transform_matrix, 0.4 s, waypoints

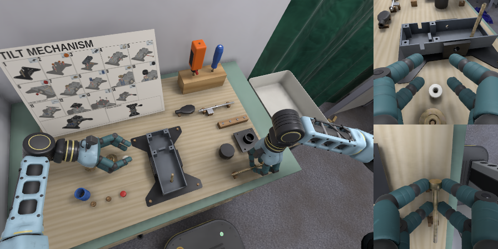R 337 -183 57, -17 0 -99, -99 0 17, 12, tips 19 -15 130, 19 14 130, -19 9 131, -19 -10 131. L 504 231 77, -15 -87 -46, -99 17 -1, 33, tips 19 25 132, 19 -24 131, -19 -24 131, -19 25 131. Base. Camera 253 182 692, 42 -25 -87, -33 -94 11
right matrix: 0.002 -0.985 -0.171 0.337 -1.000 -0.001 -0.005 -0.183 0.005 0.171 -0.985 0.057; gripper: 0.012; thumb: 0.019 -0.015 0.130; index: 0.019 0.014 0.130; middle: -0.019 0.009 0.131; ring: -0.019 -0.010 0.131
left matrix: -0.085 -0.985 -0.149 0.504 -0.455 0.171 -0.874 0.231 0.887 -0.006 -0.462 0.077; gripper: 0.033; thumb: 0.019 0.025 0.132; index: 0.019 -0.024 0.131; middle: -0.019 -0.024 0.131; ring: -0.019 0.025 0.131
base: 0.000 0.000 0.000

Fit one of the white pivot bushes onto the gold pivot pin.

right matrix: 0.002 -0.985 -0.172 0.338 -1.000 -0.001 -0.004 -0.183 0.004 0.172 -0.985 0.057; gripper: 0.000; thumb: 0.019 -0.006 0.127; index: 0.019 0.000 0.124; middle: -0.019 -0.004 0.124; ring: -0.019 0.006 0.123
left matrix: -0.084 -0.984 -0.158 0.505 -0.462 0.179 -0.869 0.233 0.883 0.000 -0.469 0.044
